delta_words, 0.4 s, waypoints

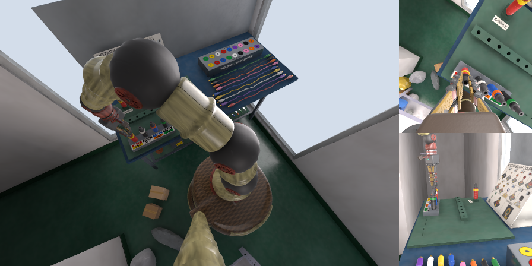R -381 725 337, 0 100 2, 44 -2 90, 14. Camera 1736, 1 91 42, 100 -1 0

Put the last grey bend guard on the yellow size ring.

R right 1 down 4 close 7
